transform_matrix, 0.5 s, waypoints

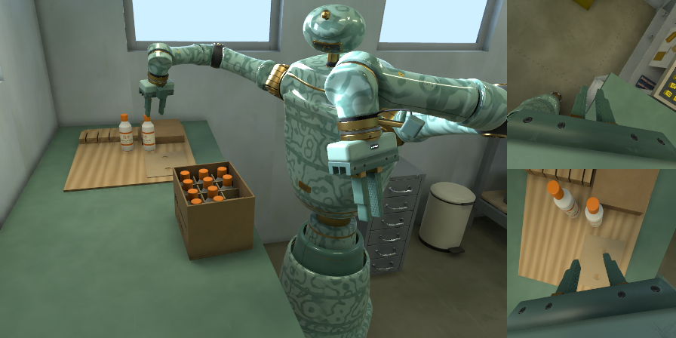R 473 -484 196, 6 -27 -96, -99 -15 -2, 43. L 457 487 294, -1 35 -94, 100 0 -1, 16. Base. Camera 919 825 617, -51 -75 -43, -84 55 4
right matrix: 0.141 -0.988 0.063 0.473 -0.951 -0.152 -0.268 -0.484 0.274 -0.022 -0.961 0.196; gripper: 0.043
left matrix: 0.005 1.000 -0.011 0.457 0.937 -0.001 0.349 0.487 0.348 -0.012 -0.937 0.294; gripper: 0.016
base: 0.000 0.000 0.000

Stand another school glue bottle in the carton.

right matrix: -0.052 -0.999 -0.009 0.465 -0.969 0.052 -0.243 -0.593 0.243 -0.004 -0.970 0.190; gripper: 0.044
left matrix: 0.005 1.000 -0.011 0.457 0.937 -0.001 0.349 0.487 0.349 -0.012 -0.937 0.294
